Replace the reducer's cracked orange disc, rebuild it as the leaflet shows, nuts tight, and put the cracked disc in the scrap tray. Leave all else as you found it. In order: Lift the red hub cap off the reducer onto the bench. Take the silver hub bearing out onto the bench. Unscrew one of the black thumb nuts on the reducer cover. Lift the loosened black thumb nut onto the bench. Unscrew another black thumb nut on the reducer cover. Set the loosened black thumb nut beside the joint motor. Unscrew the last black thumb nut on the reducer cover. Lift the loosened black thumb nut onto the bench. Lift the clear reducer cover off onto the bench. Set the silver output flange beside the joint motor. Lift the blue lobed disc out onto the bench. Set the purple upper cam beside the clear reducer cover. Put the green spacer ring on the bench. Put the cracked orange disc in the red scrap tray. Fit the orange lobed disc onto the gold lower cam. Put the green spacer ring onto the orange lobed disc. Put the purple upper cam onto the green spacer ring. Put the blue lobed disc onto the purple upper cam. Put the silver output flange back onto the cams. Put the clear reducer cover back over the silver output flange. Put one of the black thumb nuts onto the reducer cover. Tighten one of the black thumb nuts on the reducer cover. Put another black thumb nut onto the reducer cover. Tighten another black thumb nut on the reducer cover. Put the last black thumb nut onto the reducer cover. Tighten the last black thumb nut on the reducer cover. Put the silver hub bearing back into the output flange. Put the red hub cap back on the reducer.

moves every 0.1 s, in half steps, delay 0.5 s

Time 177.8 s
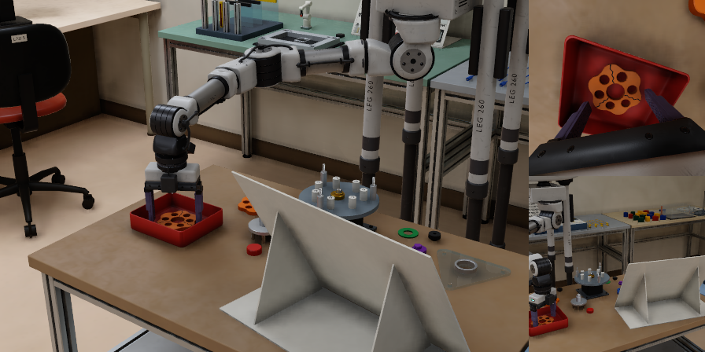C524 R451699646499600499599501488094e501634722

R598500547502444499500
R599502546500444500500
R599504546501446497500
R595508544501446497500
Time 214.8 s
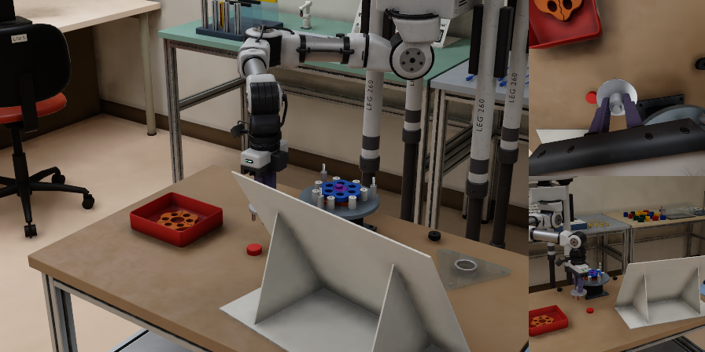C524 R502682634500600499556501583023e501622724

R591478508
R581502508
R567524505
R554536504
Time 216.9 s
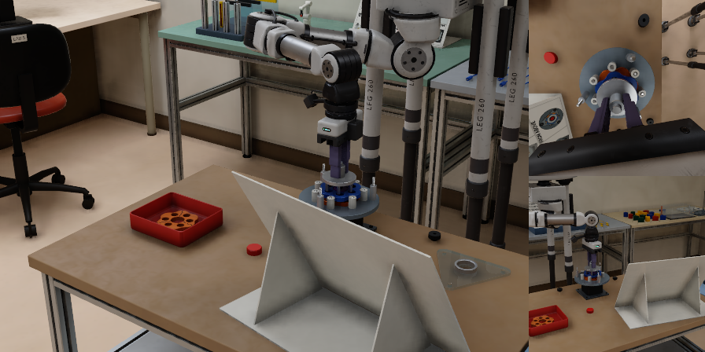C524 R540670637500600499556501583023e503613719

R500512500
R500510500
R500510500
R500512500
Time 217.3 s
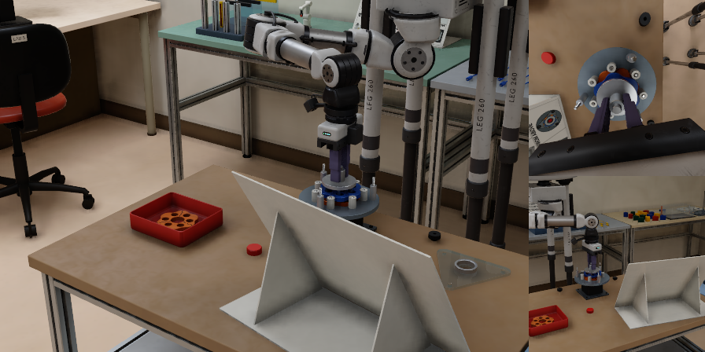C524 R540672637500600499556501583023e503614719

hold
R500500500
hold
hold
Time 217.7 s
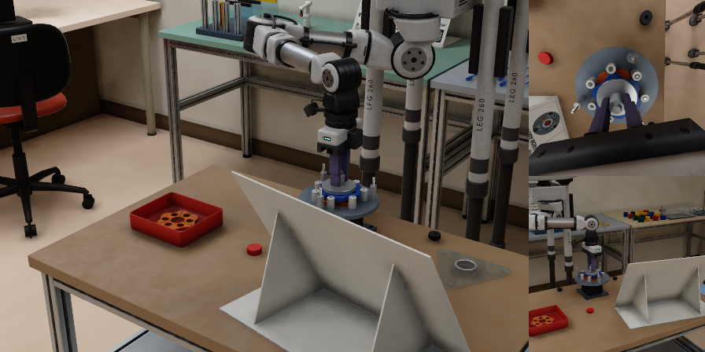C524 R540674637500600499556501583023e502615719

hold
hold
hold
R500500500500500500514
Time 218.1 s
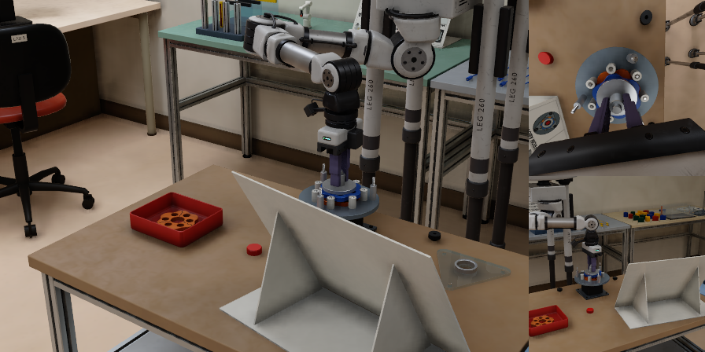C524 R540674637500600499556501583023e502615719

hold
hold
hold
hold
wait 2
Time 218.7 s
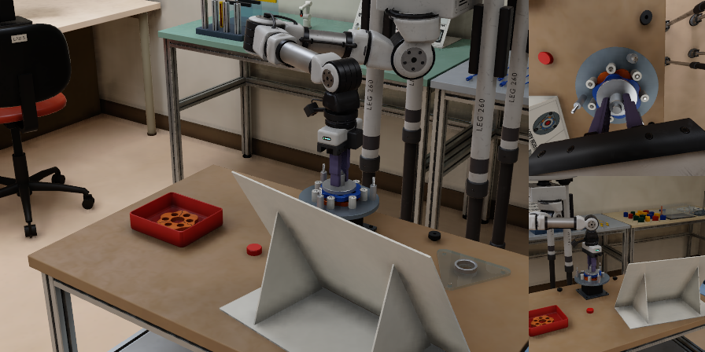C524 R540674637500600499556501583023e502615719

hold
R500476500
R502452499501500502520
R512444492
R526458482
R550480463
R570498447
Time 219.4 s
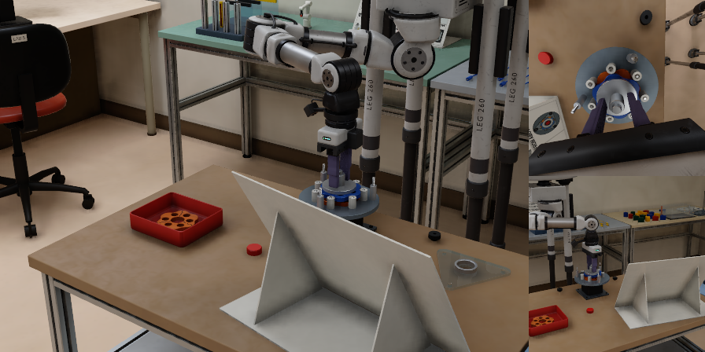C524 R540674637500600499556501583037e502615719

R586514438
R590524436
R591530438
R590534436
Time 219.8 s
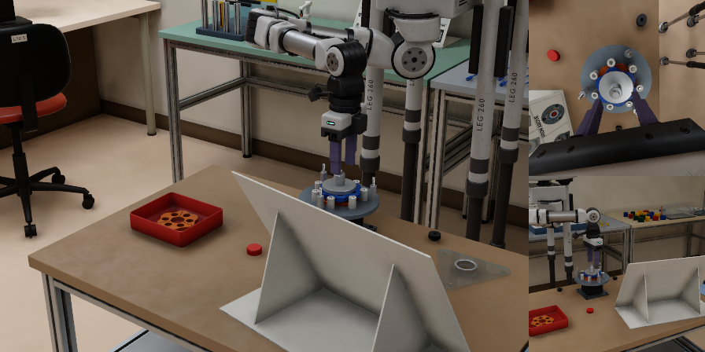C524 R543665635499600499556501583057e504610716

R591534435
R590534436
R590534436
R588536437
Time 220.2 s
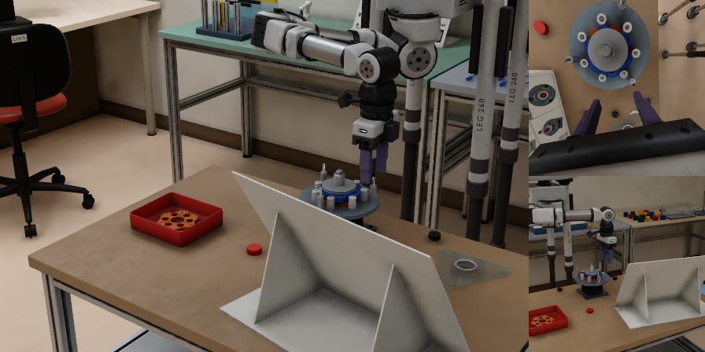C524 R559667623499600500556501583057e508609698

R585546440
R576558445
R559572459
R538580474
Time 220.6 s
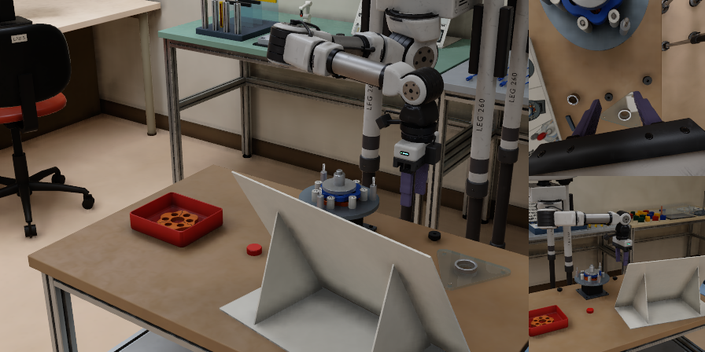C524 R577674610499600500556501583057e518611677

R518568488
R507548495
R501522497
R500508500
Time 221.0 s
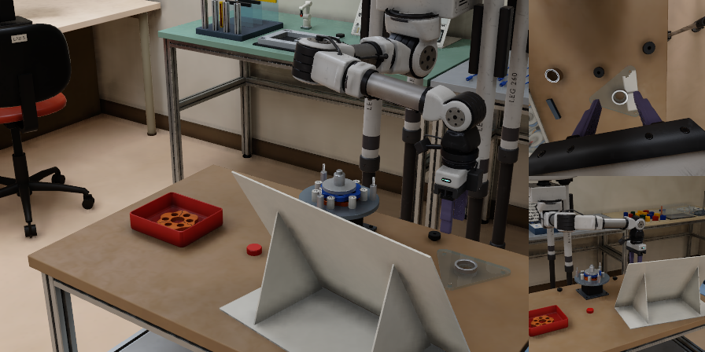C524 R594683598499600500556501583057e531616661

hold
hold
R500512500
R500524500
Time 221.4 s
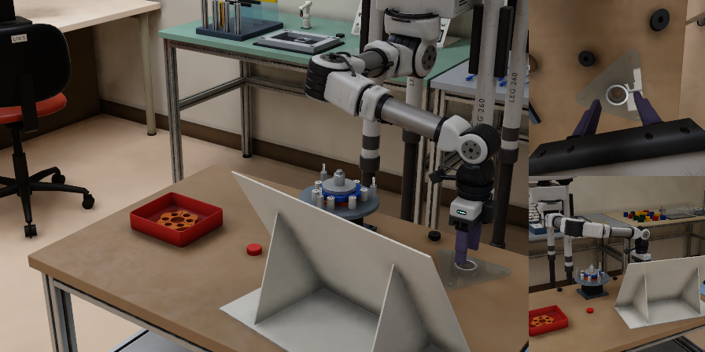C524 R600697594499600499556501583057e536623656

R500526500
R500520500
hold
R500504500
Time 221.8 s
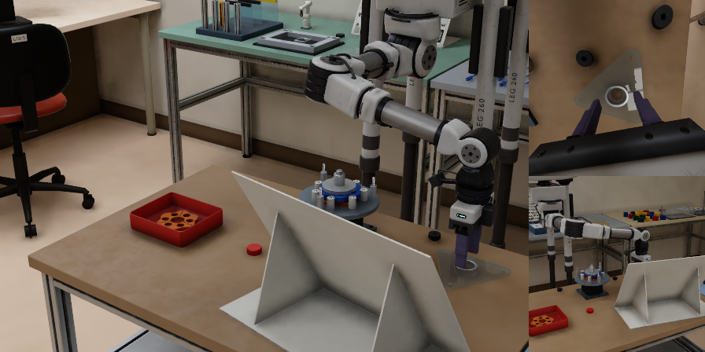C524 R600698594499600499556501583057e536624656

hold
R500500500500500500460
R500500500500500500460
R500500500500500500460
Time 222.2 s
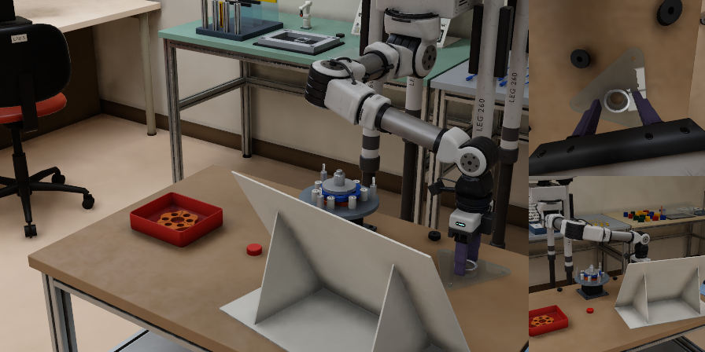C524 R600702594499600499556501583057e536626655

hold
R500500500500500500460
R500500500500500500490
R500500500500500500490
R500500500500500500490
hold
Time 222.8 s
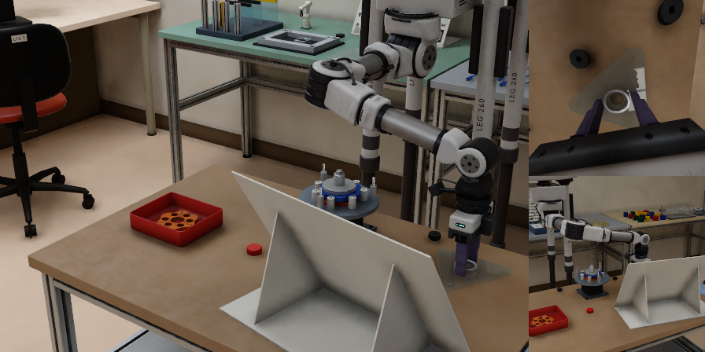C524 R600703594499600499556501583044e536626655

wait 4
R500474500
R500446500
R497414502
R492398506e487454516
R475394517e478456525
R457404529e466458538
R437422543e451460556
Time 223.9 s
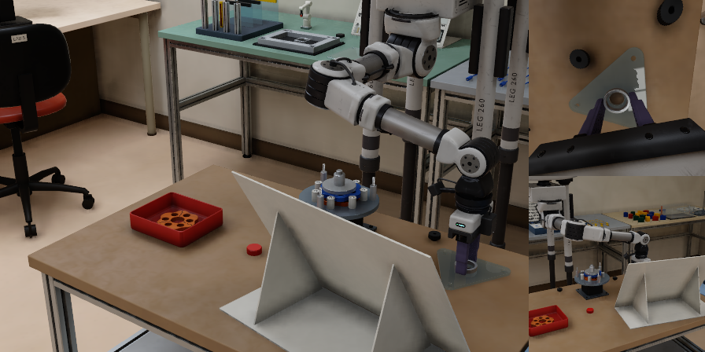C524 R600701594499600499556501583043e536626655

R424440555e439464573
R414456562e436476583
R410466564e437482589
R409470565e443490590
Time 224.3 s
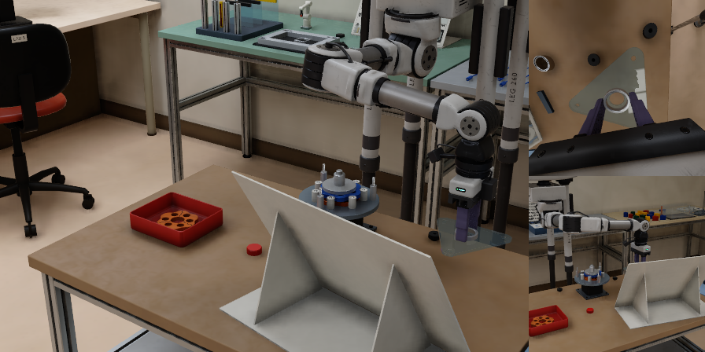C524 R598682596499600499556501583043e533617659

R409472565e448490594
R407478566
R406486564
R407494566502500499500
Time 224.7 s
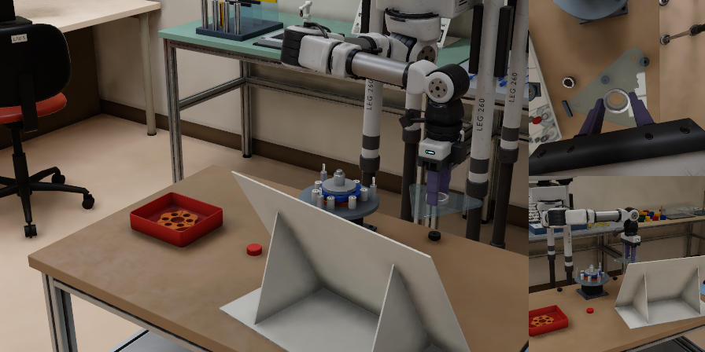C524 R583669606499600498556502583043e522610672

R409498565
R417500559
R431504548
R457516529
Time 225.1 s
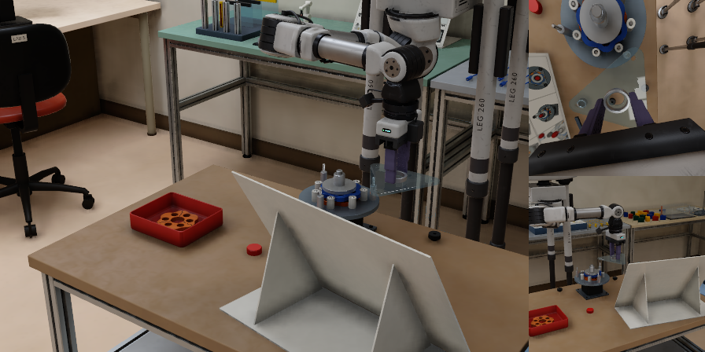C524 R564663620499600499556502583043e511608692

R480526514
R495520503
hold
R500500500
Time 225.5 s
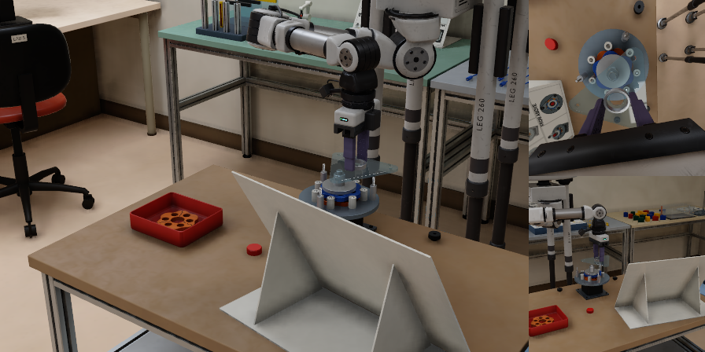C524 R546662633500600499556501583043e504610713

hold
hold
R500500500
R500502500
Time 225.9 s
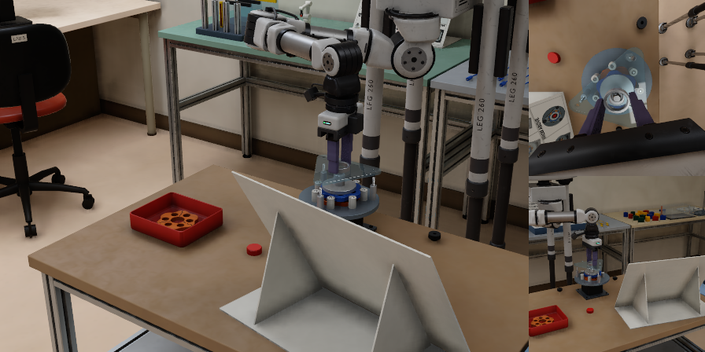C524 R540666637500600500556501583043e503612719

R500506500
R500510500
R500512500
R500512500
R500512500
R500512500
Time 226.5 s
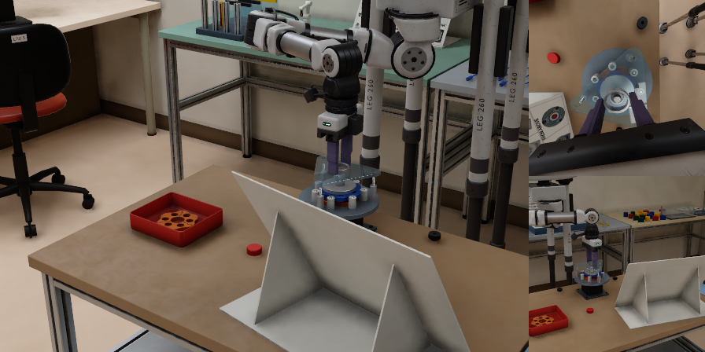C524 R540667637500600499556501583043e503612719

R500510500
R501510502
R501512502
R500512500
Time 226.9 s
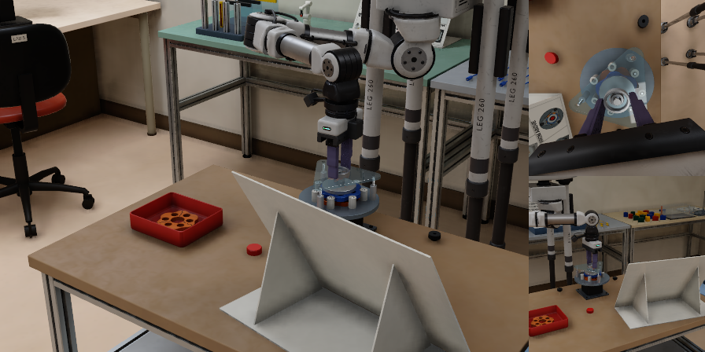C524 R540669637500600499556501583043e503613719

R500512500
R500512500
R500512500
R500500500
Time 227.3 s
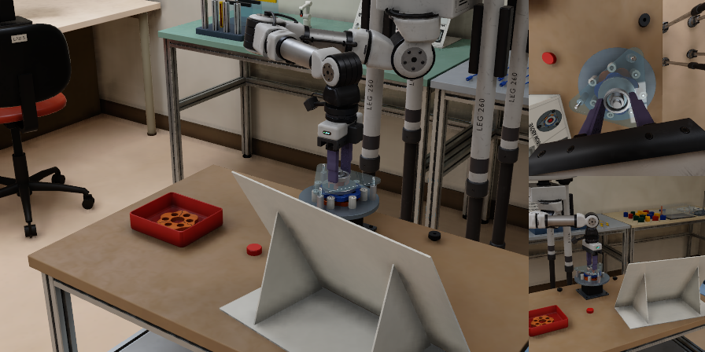C524 R540672637500600499556501583043e503614719

hold
hold
hold
hold
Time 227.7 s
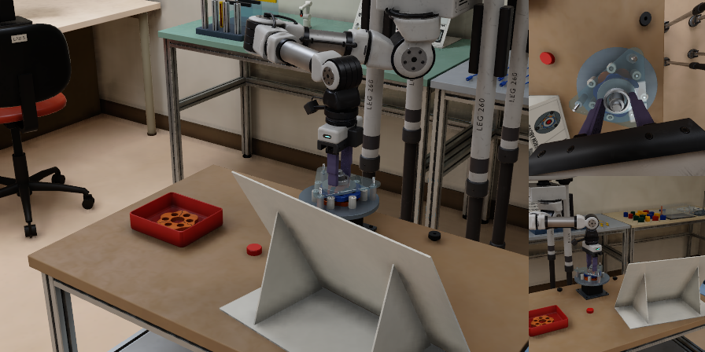C524 R540673637499600499556501583043e502615719

hold
R500500500500500500514
hold
hold
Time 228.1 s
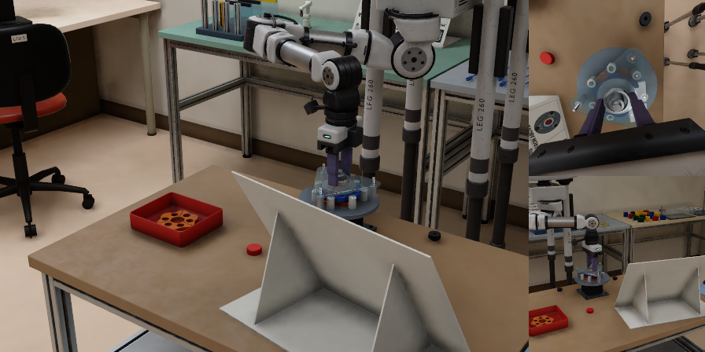C524 R540673637499600499556501583043e502615719

hold
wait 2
R500478500
R502456499500500500481
R515452497500498500500
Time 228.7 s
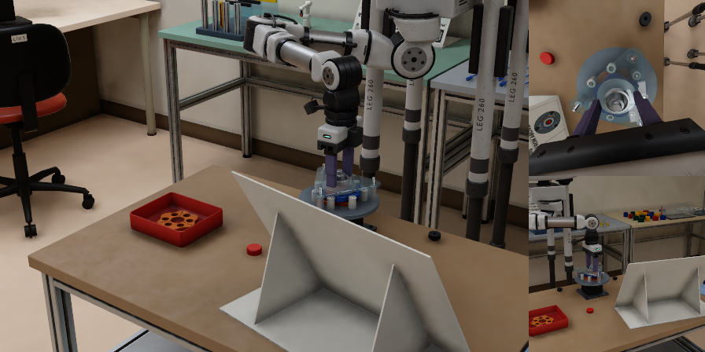C524 R540673637499600499556501583057e502615719

R534464493500496500500
R561482490500494500500
R582496485500492500500
R597512482500488500500
R603522480500488500500
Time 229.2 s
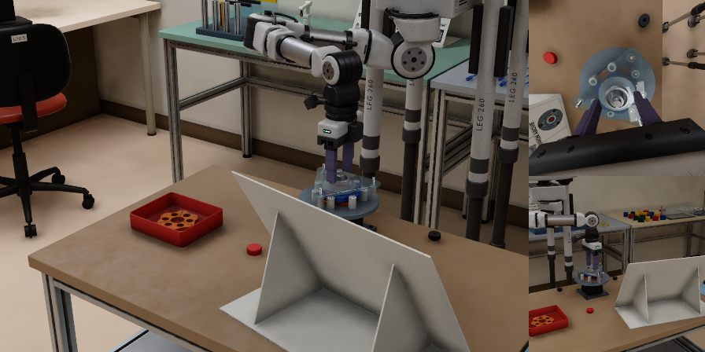C524 R540669637499600499556501583057e503613719

R603532480500488500500
R600536483500488500500
R595546483500488500500
R591554484499488498500
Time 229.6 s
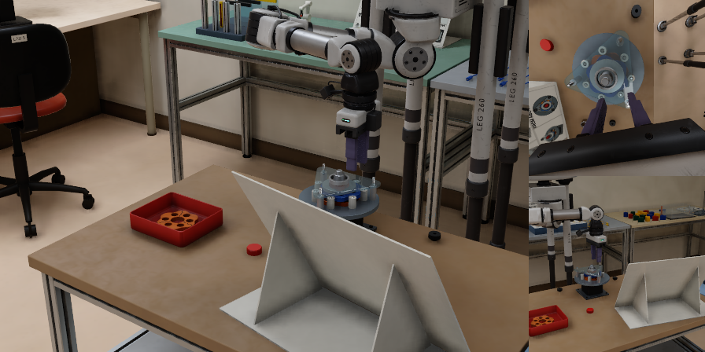C524 R551664635499600499553501585038e504610712

R577570486499488498500
R560582488500488500500
R539588493500490500500
R521584495499492498500
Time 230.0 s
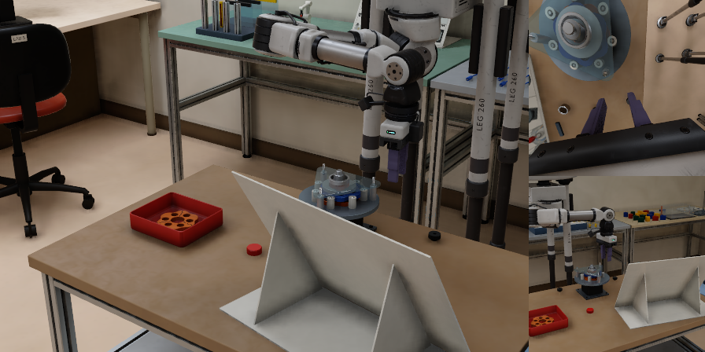C524 R572670631499600499545501589038e509610695

R507566500499494498500
R503542501
R500520500500498500500
hold
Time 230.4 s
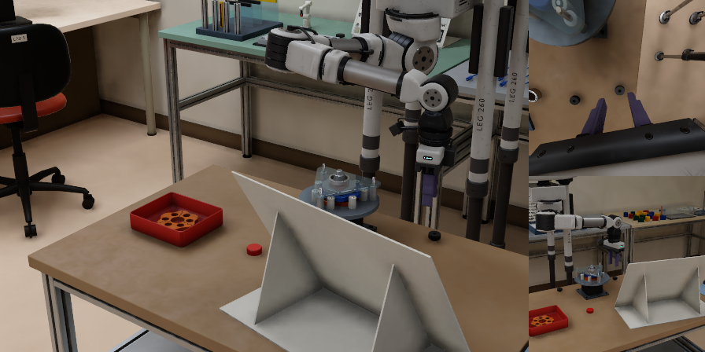C524 R588684628499600499538501593038e516615679

hold
hold
R500512500e498514501
R500524500
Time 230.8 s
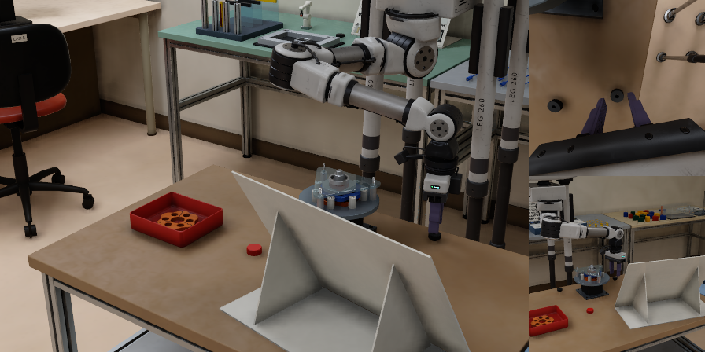C524 R591698627500600499533501594038e517622676

R500526500
R500518500
hold
R500504500
hold
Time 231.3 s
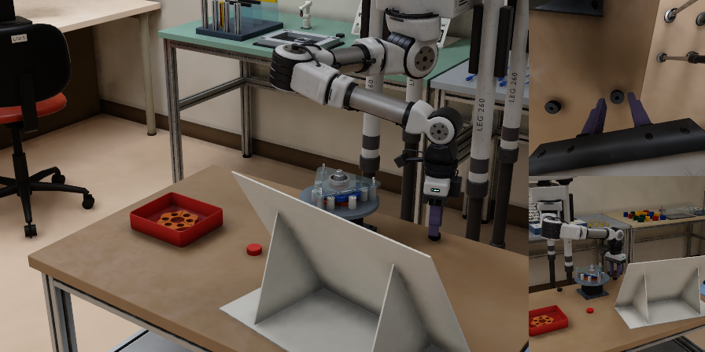C524 R591699627499600499533501594038e517623676

R500500500500500500462
hold
hold
hold
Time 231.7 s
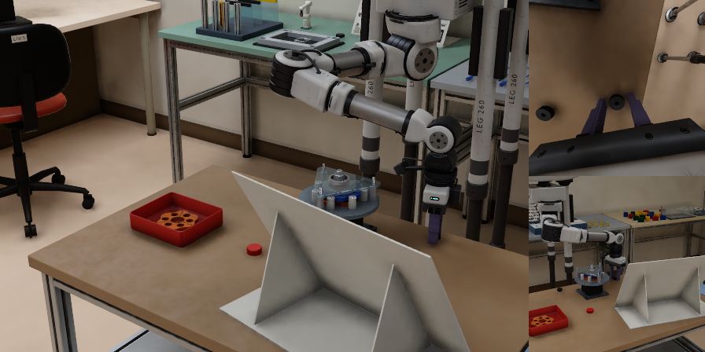C524 R591703627499600499533501594038e517626675

hold
hold
hold
hold
R502474499500490500500
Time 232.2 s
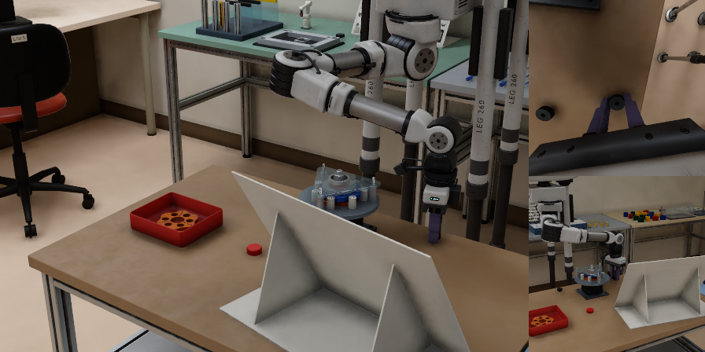C524 R591703627499600499533501594025e517626675

R500446500500476500500
R497416499500460500500
R490400500500450500500
R472394498500438500500
R451402495500430500500
R427420492503422501500
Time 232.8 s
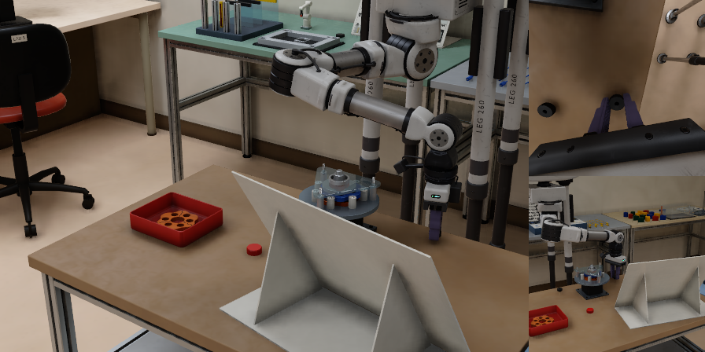C524 R591700627500600499529501596024e517625675

R409436492503420501500
R397452491500422500500
R389462491500426500500
R387470490501426502500
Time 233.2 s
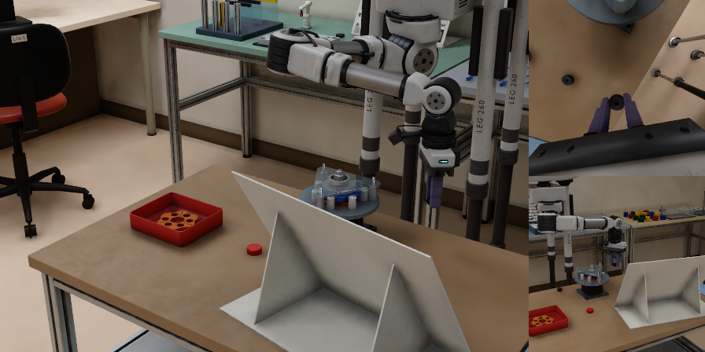C524 R587680627500600498491502600024e516615679

R387476490501426502500
R387486490498426501500
R387494490498428501500
R396504489499430503500
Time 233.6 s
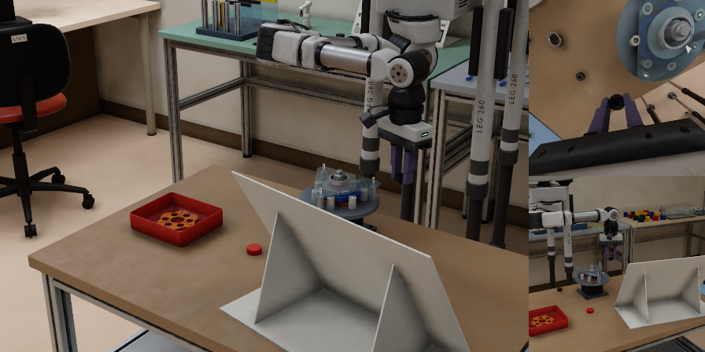C524 R569668625500600499440501580024e510613692

R411514491501438502500
R442524494501462502500
R472528498
R493520500498498501500
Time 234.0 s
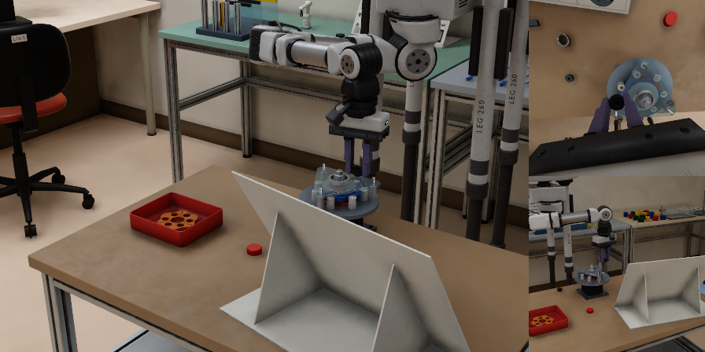C524 R545663624500600499409501541024e505617702

R500508500
hold
hold
R500502500
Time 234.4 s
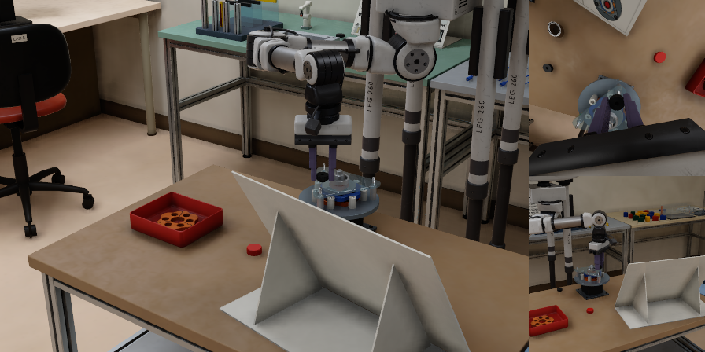C524 R530667622500600500400500507024e504621707

R501502502
R501506502
R501508502
R500512500
R500512500
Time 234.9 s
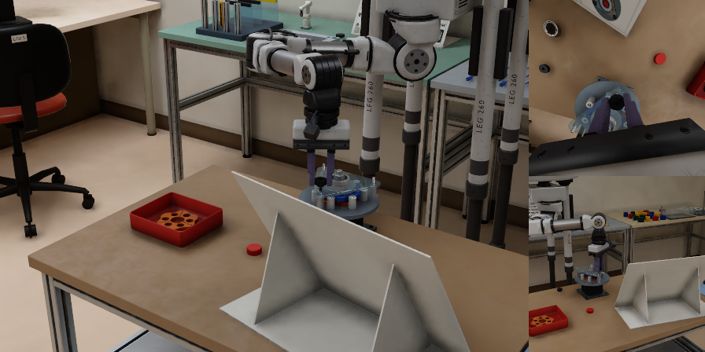C524 R529668622500600499400500507024e503622708

R500512500
R501512502
R500512500
R500514500
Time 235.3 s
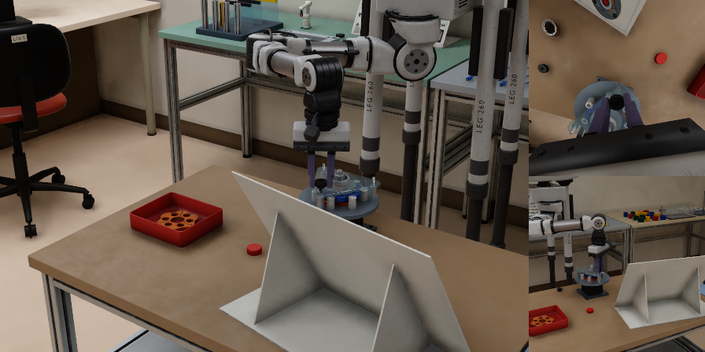C524 R529670623500600499400500507024e503623708

R500516500
R500502500
hold
hold
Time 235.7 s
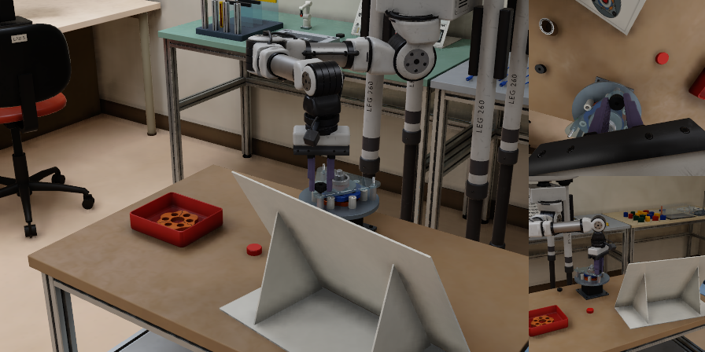C524 R529672623500600499400500507024e503624708

hold
hold
hold
R500502500500548500500
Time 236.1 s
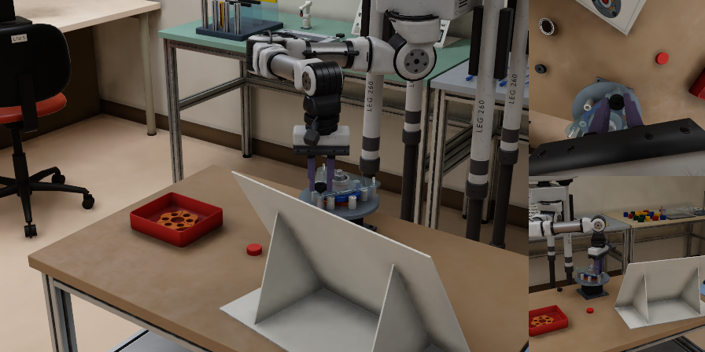C524 R529672623500600499400500507024e503624708

R500502500502598499500
R500502500502626499500
R500502500500628500500
R500502500500628500500
R500502500499628498500
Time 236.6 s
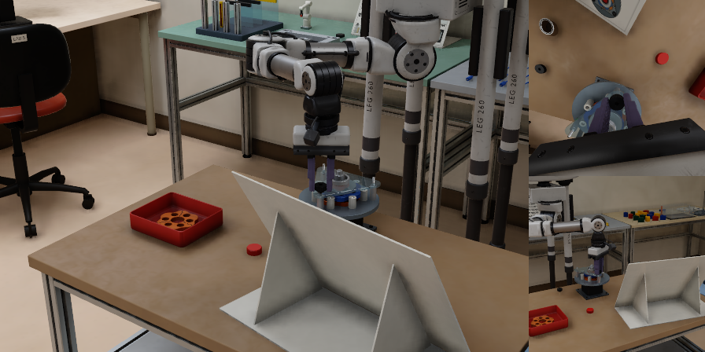C524 R529672623500600499400500509024e503624708

R500502500499628498500e501492502
R500502500500628500500
R500502500500628500500
R500502500499628498500
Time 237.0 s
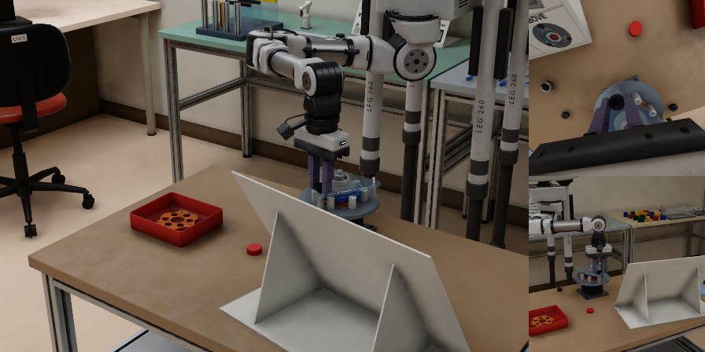C524 R529672623499600499442500581024e503621708

R500502500499628498500
R500502500500628500500e501490502
R500502500500626500500
R500504500500626500500
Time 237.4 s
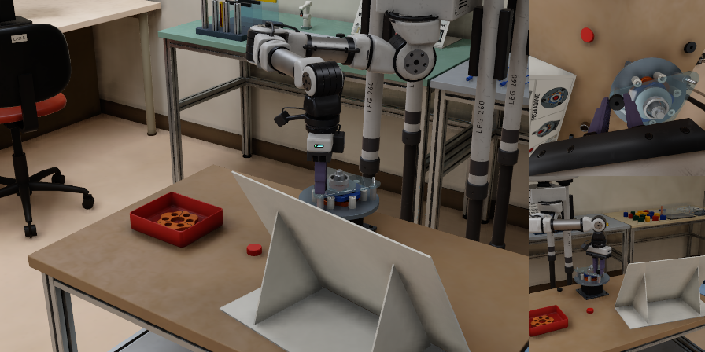C524 R529672623499600500527501596024e504619709

R500504500500628500500
R500504500499628498500
R500504500500628500500
R500504500500628500500
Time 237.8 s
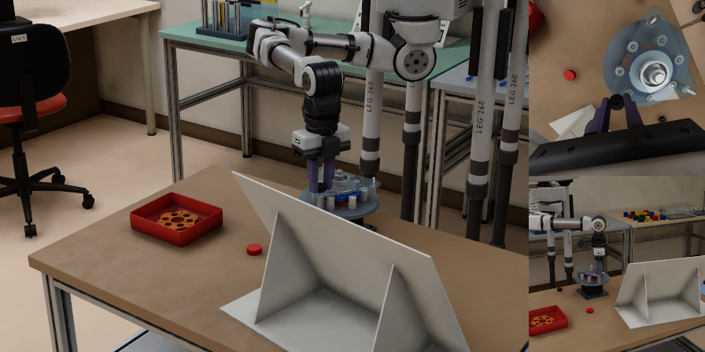C524 R529672623499600499592501539024e504615709

R500504500499628498500
R500504500499628498500e504482502
R500504500500628500500
R500504500499628498500
